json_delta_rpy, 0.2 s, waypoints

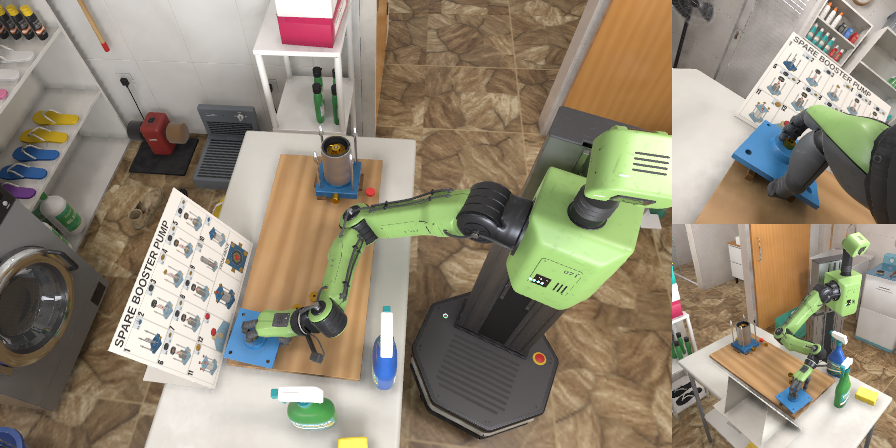R 457 -537 64, 15 -31 -94, 32 -88 35, 69, tips 13 5 124, 24 83 125, 6 93 126, -10 42 56. Base. Camera 667 -140 1169, -45 -31 -84, -48 88 -7

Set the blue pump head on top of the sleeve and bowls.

{"arm": {"position": {"x": -1.1, "y": 0.6, "z": 7.8}, "rotation": {"roll": -0.3, "pitch": -0.1, "yaw": 0.0}, "grip": 0.57, "thumb": {"thumb_x": 1.5, "thumb_y": 29.5, "thumb_z": -3.1}, "index": {"index_x": -2.0, "index_y": -7.0, "index_z": 0.0}, "middle": {"middle_x": 0.9, "middle_y": -16.2, "middle_z": -2.1}, "ring": {"ring_x": 0.0, "ring_y": -0.2, "ring_z": 0.0}}, "base": {"forward": -0.1, "left": 0.0, "turn_left": 0.0}}
